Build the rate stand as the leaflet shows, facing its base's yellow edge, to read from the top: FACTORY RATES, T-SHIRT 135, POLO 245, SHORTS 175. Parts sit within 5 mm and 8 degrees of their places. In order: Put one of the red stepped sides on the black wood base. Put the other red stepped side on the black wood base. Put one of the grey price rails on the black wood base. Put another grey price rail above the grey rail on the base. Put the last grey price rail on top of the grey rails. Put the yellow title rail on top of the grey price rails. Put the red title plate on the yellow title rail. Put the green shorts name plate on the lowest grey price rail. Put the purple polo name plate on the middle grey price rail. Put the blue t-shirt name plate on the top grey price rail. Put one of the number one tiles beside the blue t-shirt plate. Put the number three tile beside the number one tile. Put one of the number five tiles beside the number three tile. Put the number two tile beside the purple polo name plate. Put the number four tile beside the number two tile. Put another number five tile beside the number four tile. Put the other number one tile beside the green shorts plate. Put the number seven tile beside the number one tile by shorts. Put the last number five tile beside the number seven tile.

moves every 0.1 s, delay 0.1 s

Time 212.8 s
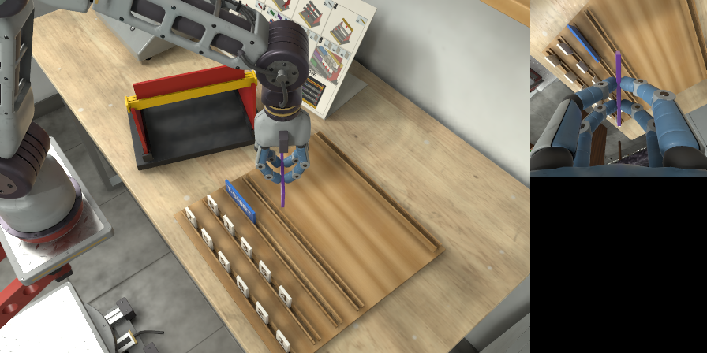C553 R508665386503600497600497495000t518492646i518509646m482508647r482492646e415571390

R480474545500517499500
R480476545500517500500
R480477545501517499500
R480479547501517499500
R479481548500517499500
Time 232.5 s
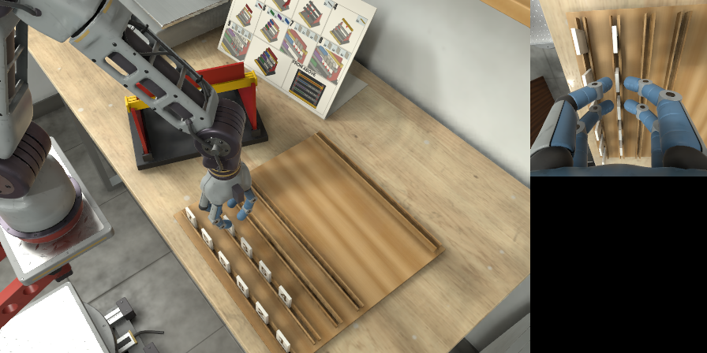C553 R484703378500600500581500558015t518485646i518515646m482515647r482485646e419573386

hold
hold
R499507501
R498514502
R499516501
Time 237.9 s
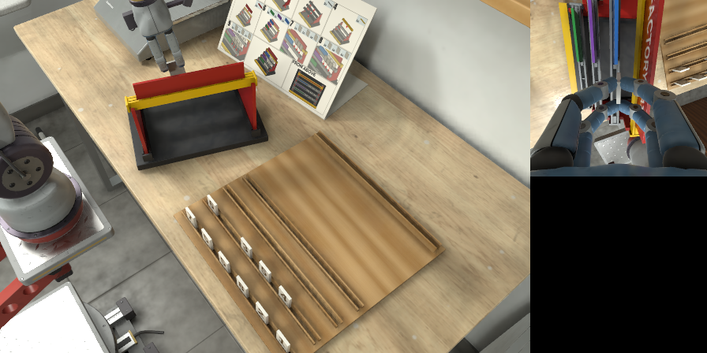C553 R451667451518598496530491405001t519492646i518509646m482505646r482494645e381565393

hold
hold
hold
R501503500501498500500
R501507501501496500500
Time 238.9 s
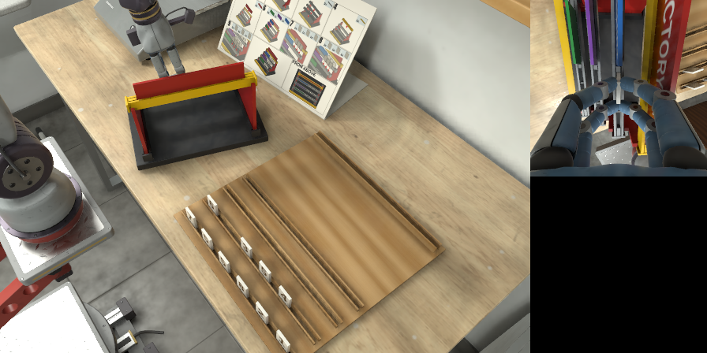C553 R450674452519598498531492405001t519492646i518509646m482505646r482494645e382565394

R504503501497500509500
R506505502497500511500
R506505501497500510500
R504505501
hold
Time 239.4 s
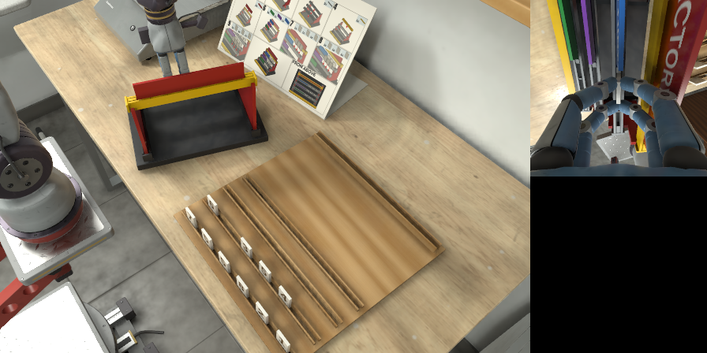C553 R452677452504600493533492406001t519492646i518509646m482505646r482494645e391566401

R500501500
hold
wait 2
Rt500505498i500493497m500493497r500507497
Rt500501500i500499500m500499500r500501500
Rt500499500i500501500m500501500r500499500
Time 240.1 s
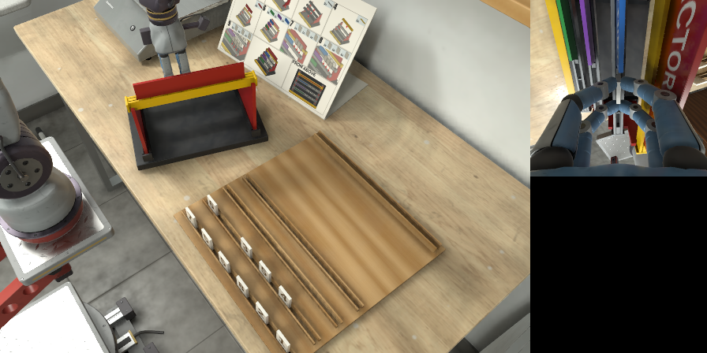C553 R452677452504600493533492406003t519492646i518510646m482506646r482494646e391566401

hold
Rt500499499i500500499m500501499r500499499
Rt500499500i500501500
Rt500497500i500503500m500503500r500497500
Ri500503500
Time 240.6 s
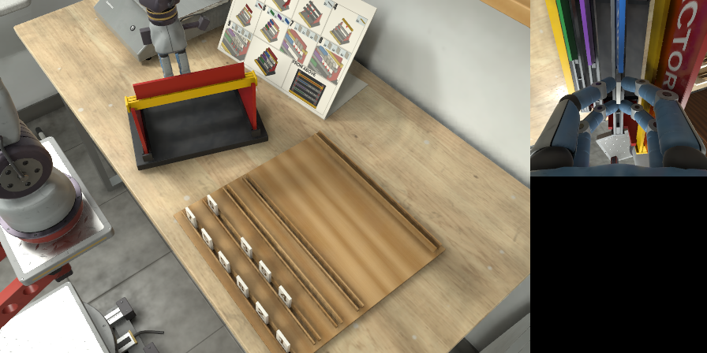C553 R452677452504600493533492406007t519489646i518512646m482508646r482491645e391566401

hold
Ri500501500
R500494500t500498500i500502500m500504500r500497500
R500483500500499501500i500503500m500505500r500496500
R501471499500495501500r500496501
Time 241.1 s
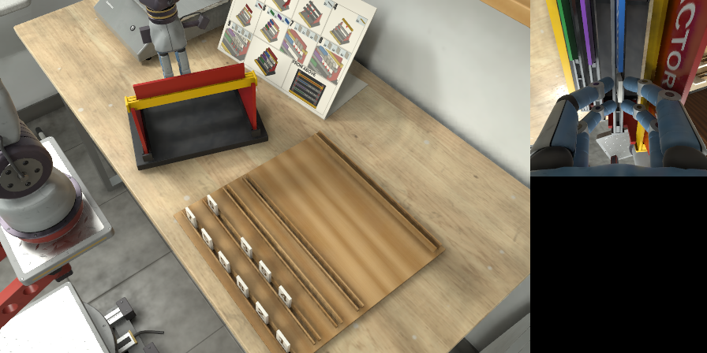C553 R452673452504600493533492406013t519486646i518515646m482512646r482488646e389566400

R502460497500489501500t500499501i500501501
R504455493500485501500m500502501
R506456487500483502500t500499500
R510463480500481502500i500499500r500499500
R513470472500481501500
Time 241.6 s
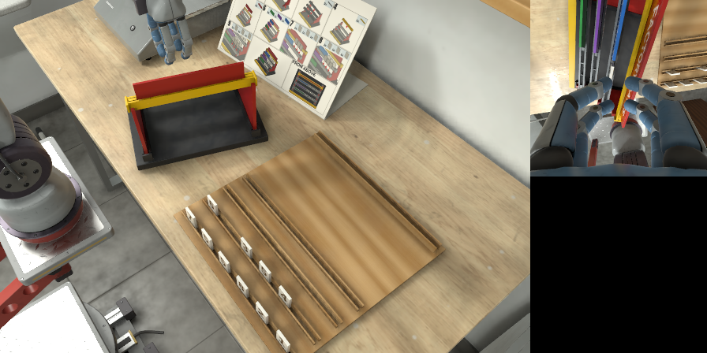C553 R455652447503600495558494419016t519485647i518516647m482516647r482485646e382565393

R516481466500481501500
R518491461499481502500
R519501459499481502500
R519508459500481501500
R519514460500481501500
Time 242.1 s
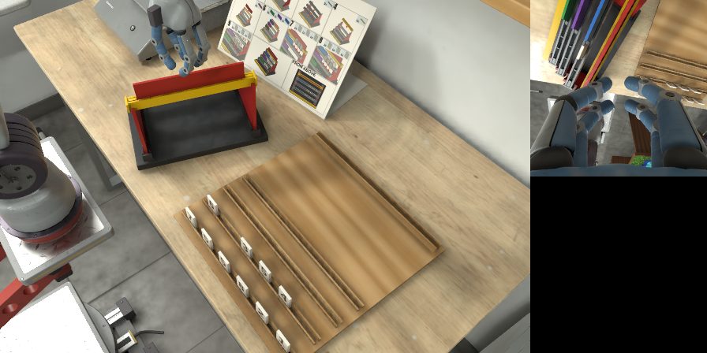C553 R465648426502600496583496444016t519484646i518516647m482516647r482485646e379565391

R518518462499481501500
R517520463500481500500
R517522463500481500500
R517524464500481501500
R516525466500481501500
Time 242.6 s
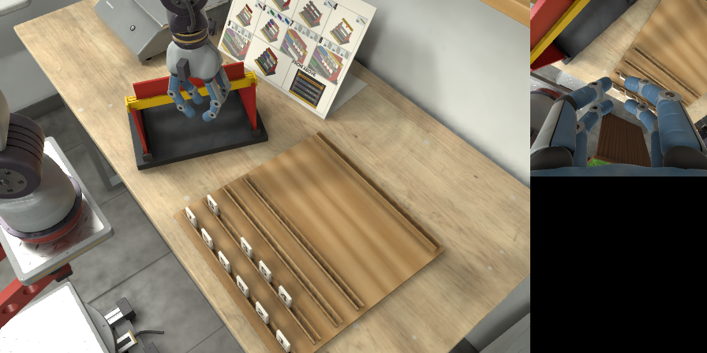C553 R474659406501600497597498476016t519484646i518516647m482516647r482484646e386565392

R516526466500481500500
R515527466500481500500
R515528467500481501500
R515529468500481501500
R515530468500481500500
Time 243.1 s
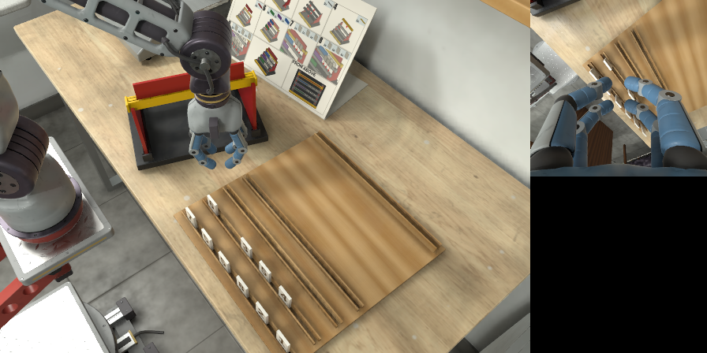C553 R483674388500600499599500511016t519484646i518516647m482516647r482484646e399567390

R514530469500481500500
R514531470500481500500
R514533471500481500500
R513534472500482500500
R512534473500482500500
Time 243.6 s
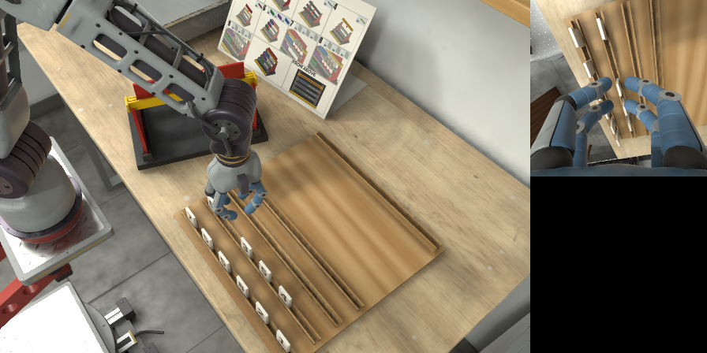C553 R490690373500600500591500542016t519484646i518516647m482516647r482484646e413570386

R511532477500485500500
R508529484500490500500
R504521491500495499500
R501509496
hold
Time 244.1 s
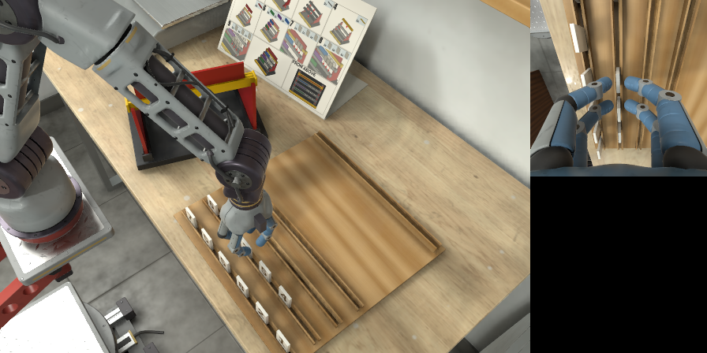C553 R494704364500600500581500559016t519484646i518516647m482516647r482484646e427577379

hold
hold
R499507501
R499514502
R499516502
R499513501
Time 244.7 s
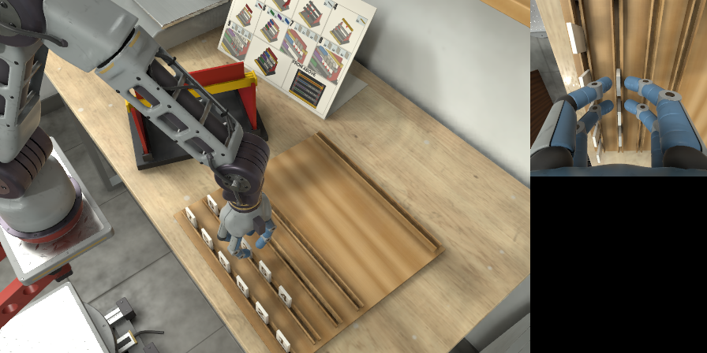C553 R493708364500600500581500559016t519484646i518516647m482516647r482484646e429578379

R500508500
hold
hold
Rt500501500i500498500m500498500r500501500
Rt500505500i500495500m500494500r500505500
Ri500495500
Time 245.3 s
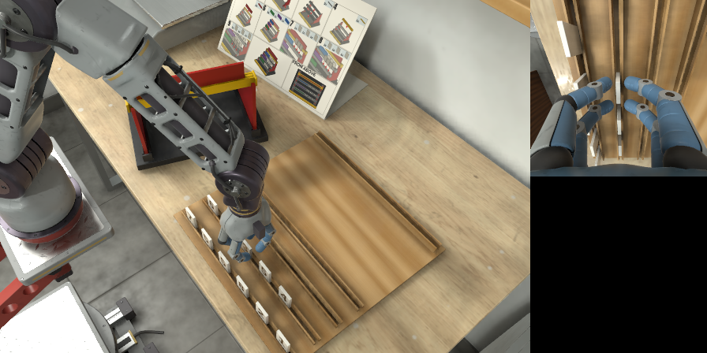C553 R493711365500600500581500559014t519485646i518515647m482515647r482485646e430579379

Rt500505500i500495500m500494500r500505500
Rt500505500i500494500m500494500r500505500
Rt500505500i500494500m500494500r500505500
Rt500499500i500499499r500505500
Rt500503499i500494498m500496498r500503499
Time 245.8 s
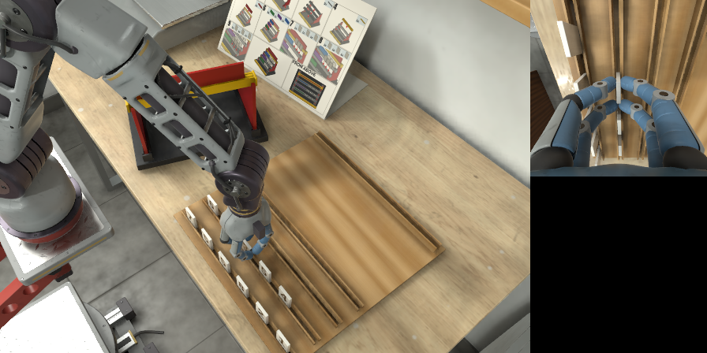C553 R493711365500600500581500559003t519491647i518510648m482507647r482492647e430579379

Rt500508496i500488494m500490494r500508495
Rt500510495i500487494m500488493r500511494
Rt500509496
Rt500509496m500489495
hold
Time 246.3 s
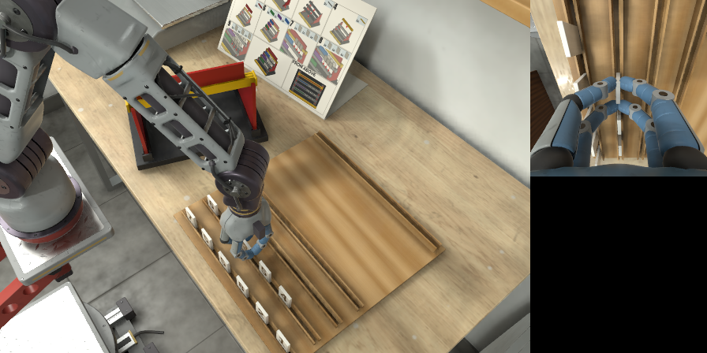C553 R493711365500600500581500559001t519491646i518508647m482505646r482493646e431579379

hold
R500489501
R499477502499501500500
R494467509499507500500
R489464517500513499500
R485463523500517498500
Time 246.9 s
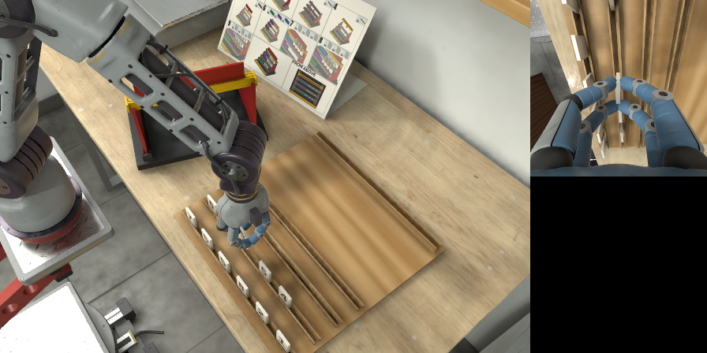C553 R491698368501600499586499551001t519491646i518508647m482505646r482493646e420573382

R484464526500519498500i500487494m500488494r500511495
R484465527500519499500t500510496i500486494r500512495
R483467527501519499500t500511495i500484493m500486493r500514494
R482468528501520498500t500512494i500483492m500484492r500515493
R481468529501520498500
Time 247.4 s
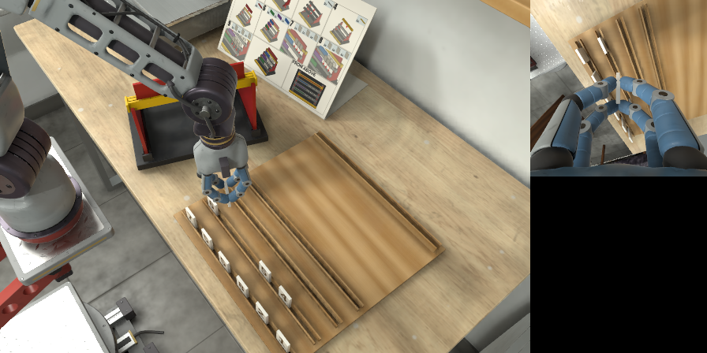C553 R482679383505600499598496517001t519492646i518508647m482505646r482494646e399567389

R481469530501519498500
R482469531501519498500
R481470532501519499500
R481472532502519499500
R480473532502520498500
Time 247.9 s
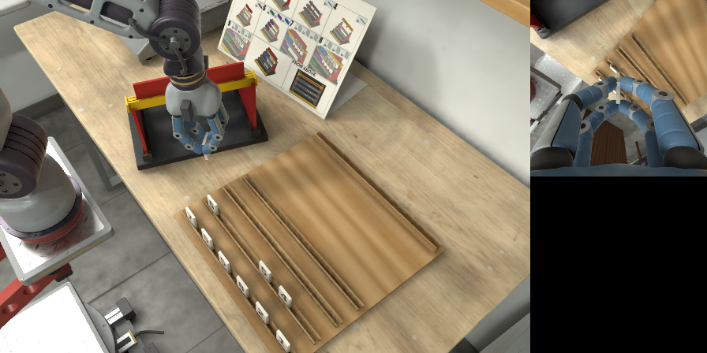C553 R471663400508600498598492481001t519492646i518508647m482505646r482494646e380565391

R479473533502520498500
R479474534502519498500
R479476534502519498500
R478479535502519498500
R478481536503519498500
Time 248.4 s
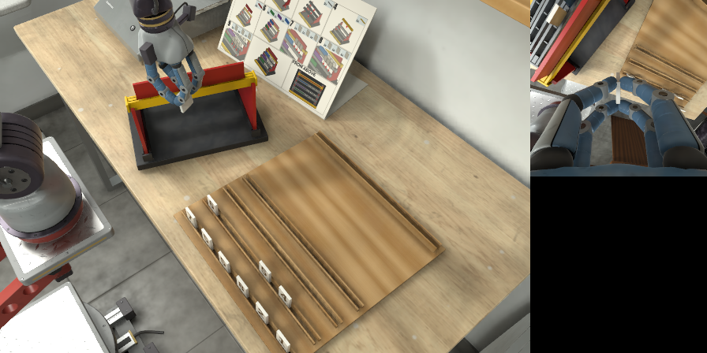C553 R460650418512599497584488447001t519492646i518508647m482505646r482494646e367565386

R477485538503520498500
R476489539503520498500
R476498539503519498500
R477507537503519498500
R480520533503519498500
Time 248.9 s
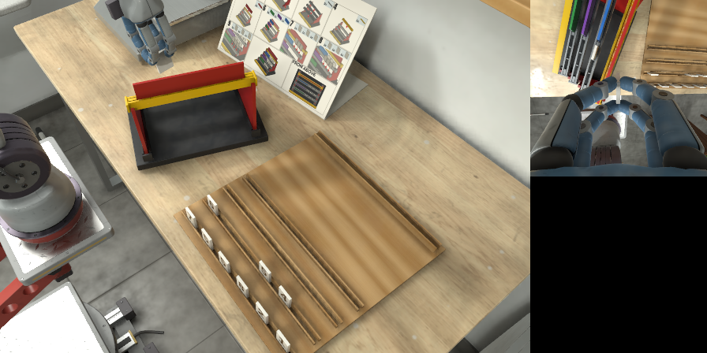C553 R447646439515599497559488420001t519492646i518508647m482505646r482494646e367566380

R483530528503519498500
R488539520504519498500
R492542512504518498500
R496539506503513499500
R498531503502508499500
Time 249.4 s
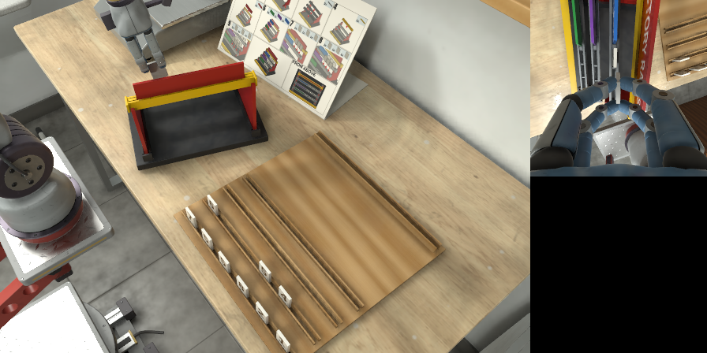C553 R441666448518598496531491405001t519492646i518508647m482505646r482494646e374565385

R499518500
hold
hold
hold
R501504502499498500500
R502507503499497500500
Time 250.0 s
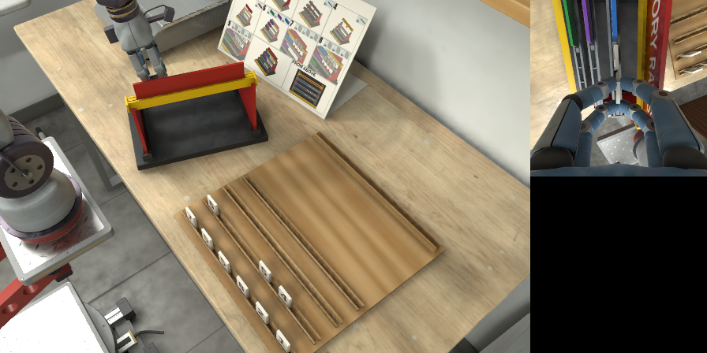C553 R441670448518598497528491404001t519492646i518508647m482505646r482494646e376565387

R501509502499498500500
R500507500
R498505500
R497503499500500501500
R500503500499500505500
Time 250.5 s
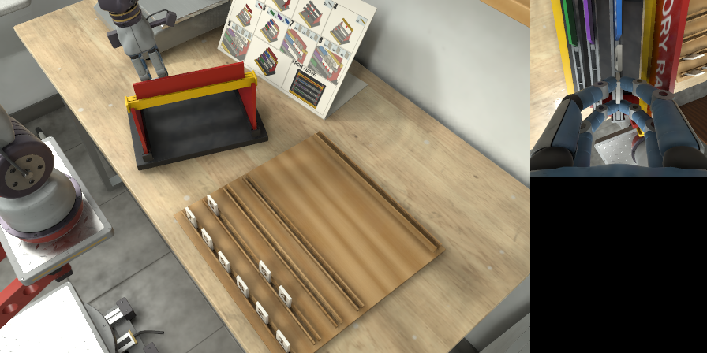C553 R441674449518598496531490405001t519492646i518508647m482505646r482494646e378565389

R504504501497500509500
R506505502497500510500
R506505502497500509500
R504504501498500505500t499512495i501482492
R502503501
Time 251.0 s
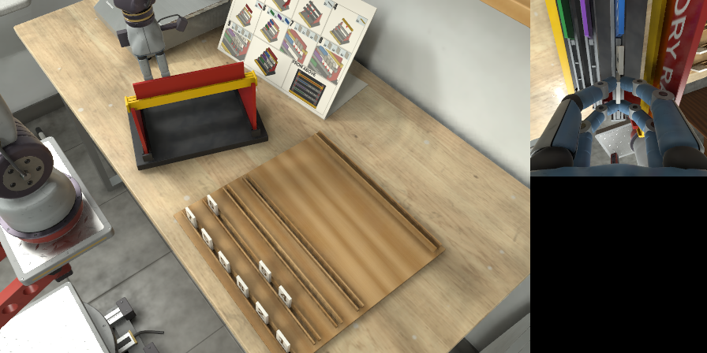C553 R443676450504600491532490406001t519492646i518508647m482505646r482494646e385565397

hold
hold
hold
hold
Rt500506497i501491496m500492496r500508496
Rt500499500i500499500m500499500r500501500
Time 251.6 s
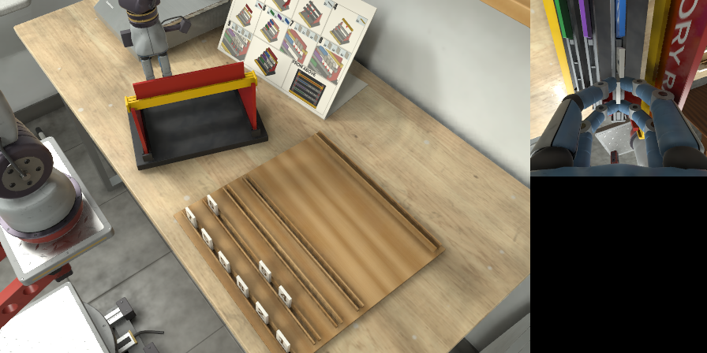C553 R443677450504600491532490406001t518492647i518508647m482505646r482494646e385565397

Ri500501500m500501500r500499500
hold
Rt500499500i500501500m500501500r500499500
Ri500501500m500501500
Rt500495500i500505500m500505500r500496500
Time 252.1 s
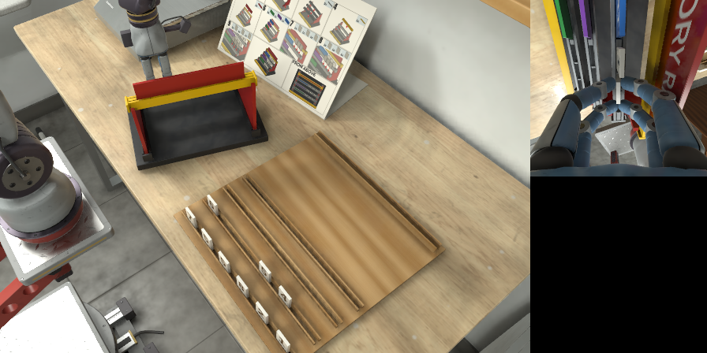C553 R443677450504600491532490406006t518489647i518511647m482507646r482492646e385565397

Ri500504499m500506500r500495500
Rt500498500m500506500
hold
R500494500t500499500i500502500m500503500r500497500
R500483500500499501500i500501500
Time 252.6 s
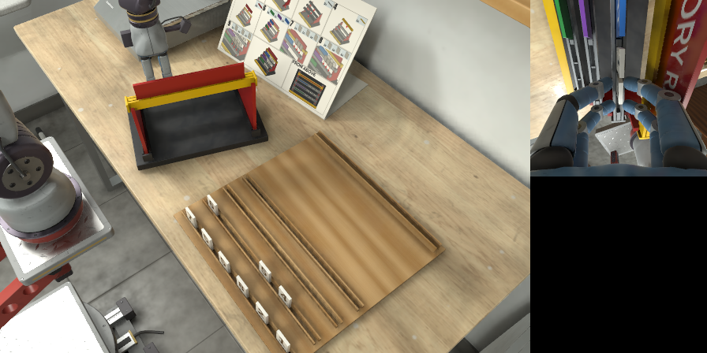C553 R443676450504600491532490406014t518486647i518515646m482514646r482486646e385565397

R501469498500495501500m500502500
R503458496500490501500
R506453490500486502500
R511455483500483502500
R516462475500481502500
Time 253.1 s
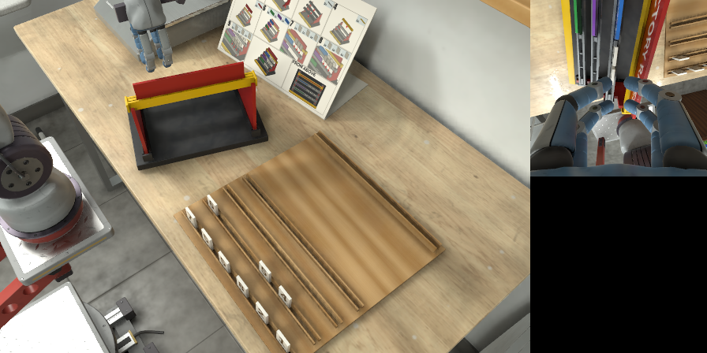C553 R446655445503600492551492414015t518484647i518515647m482516646r482485646e377565389

R520472467500481502500
R524483461500481502500
R526493458500481502500
R527502457500481501500
R526509457500481501500
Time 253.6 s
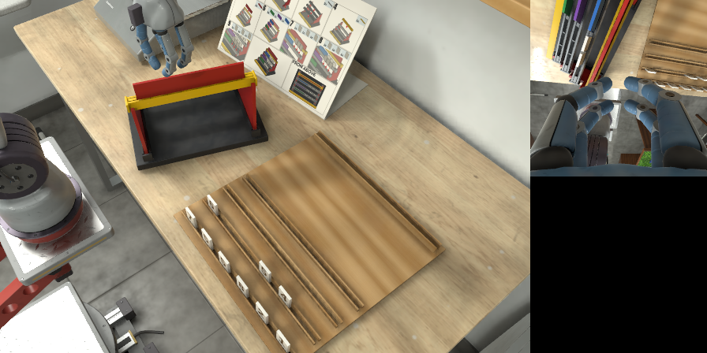C553 R458647425502600494578495437015t518484647i518515647m482516646r482485646e374565388

R526514457500481501500
R526518458500481501500
R525520459500480501500
R524523460499480501500
R524525461499481500500
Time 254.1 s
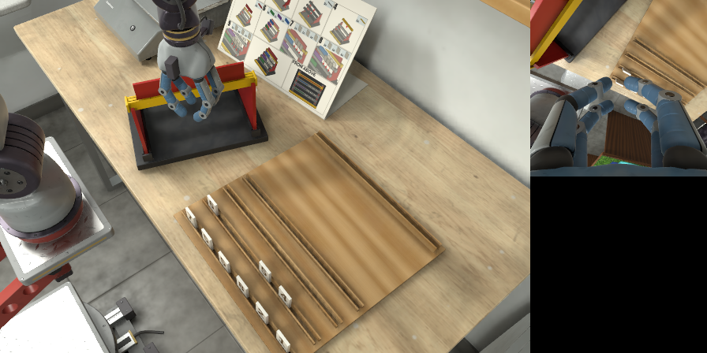C553 R472656402501600496595498469015t518484647i518515647m482516646r482485646e382565391

R524526461500481500500
R523527462500481501500
R523528463500481501500
R523529463500481500500
R523530463500480500500
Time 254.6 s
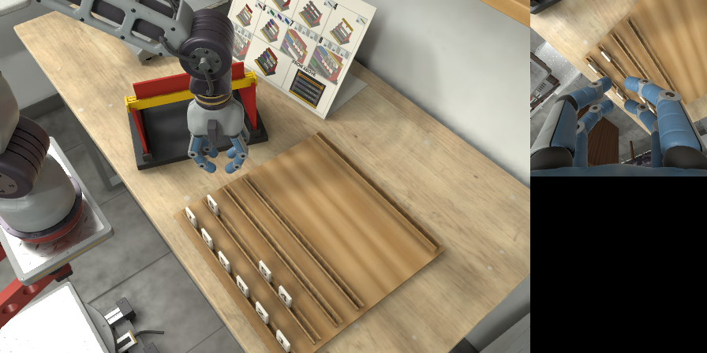C553 R484670382501600497600499504015t518484647i518515647m482516646r482485646e399567389

R522530465500480500500
R522531465501481500500
R521532466501481500500
R521534466500481500500
R519535468500481500500
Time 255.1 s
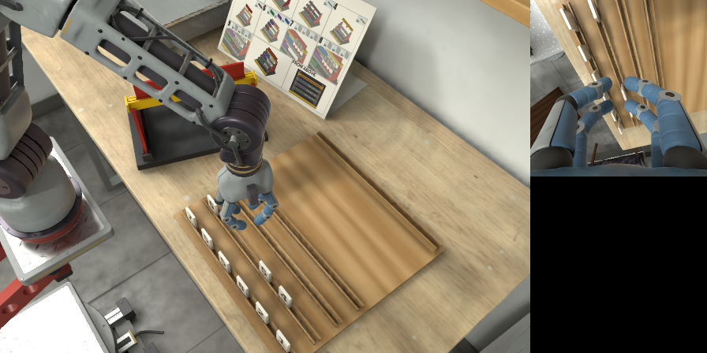C553 R496687363500600499592500539015t518484647i518515647m482516646r482485646e419573381

R519536469500481500500
R516534474500485500500
R511529482500491500500
R506520490
R502509496500499500500
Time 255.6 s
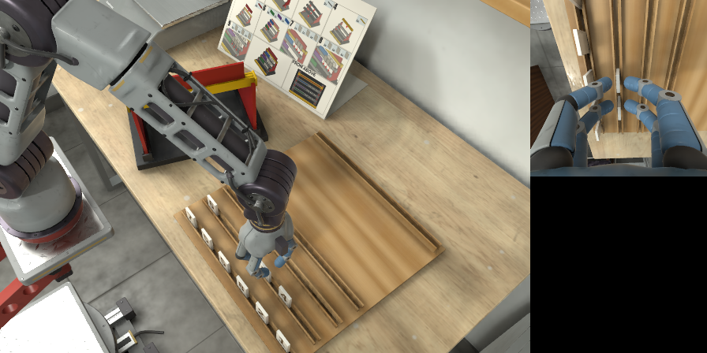C553 R503703351500600500581500559015t518484647i518515647m482516646r482485646e433581373

hold
R500500500
hold
R500503501
R499508501499500499500
R499511501
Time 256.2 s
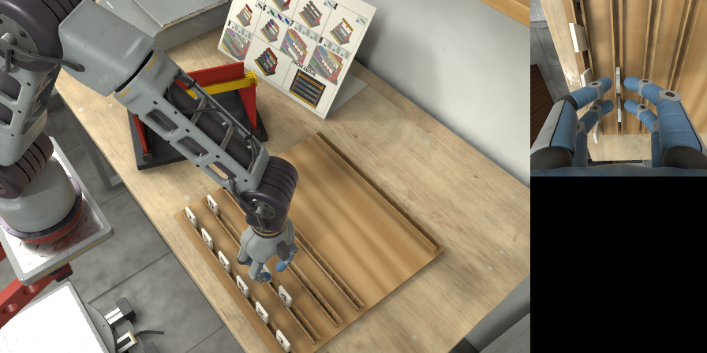C553 R504705351500600500581500559015t518484647i518515647m482516646r482485646e434582373

R499510501
R500509500
R500509500
R500507500
hold
